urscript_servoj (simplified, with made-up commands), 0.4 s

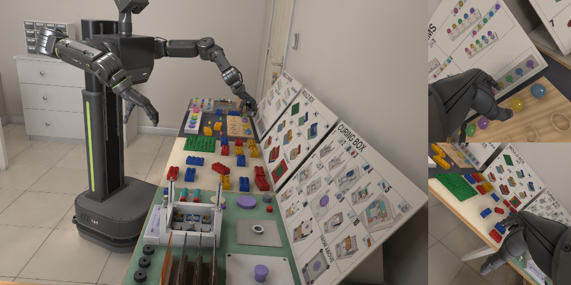R joints -35 107 24 80 131 -51 -43, 519 -485 166, 0 0 -100, 87 49 0, 81, tips 13 -10 103, 18 89 104, 3 90 105, -11 90 102, -24 88 86. L joints 100 12 -121 62 73 -65 91, 686 114 83, 0 0 -100, -85 -52 0, 31, tips 13 -9 105, 12 -68 105, 5 -36 62, -9 -34 55, -18 -33 50. Torso joints 635. Base. Camera 1171 -1316 515, -39 85 -36, 90 44 8
right: servoj([-0.6053, 1.8748, 0.4160, 1.3918, 2.2872, -0.8908, -0.7535])
right: rq_move(0)
right: set_thumb([0.013, -0.010, 0.103])
right: set_index([0.018, 0.089, 0.104])
right: set_middle([0.003, 0.090, 0.105])
right: set_ring([-0.011, 0.090, 0.102])
right: set_little([-0.024, 0.088, 0.086])
left: servoj([1.7399, 0.2040, -2.1080, 1.0834, 1.2730, -1.1371, 1.5912])
left: rq_move(158)
left: set_thumb([0.013, -0.009, 0.105])
left: set_index([0.012, -0.068, 0.105])
left: set_middle([0.005, -0.036, 0.062])
left: set_ring([-0.009, -0.034, 0.055])
left: set_little([-0.018, -0.033, 0.050])
set_torso([0.635])
set_base([0.000, 0.000, 0.0000])

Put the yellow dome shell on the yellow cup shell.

right: servoj([-0.6064, 1.8757, 0.4165, 1.3912, 2.2881, -0.8906, -0.7537])
left: servoj([1.7147, 0.1948, -2.1119, 1.0604, 1.2612, -1.1213, 1.5944])
left: rq_move(159)
left: set_thumb([0.013, -0.010, 0.105])
left: set_little([-0.017, -0.033, 0.050])
set_base([0.000, 0.000, -0.0003])
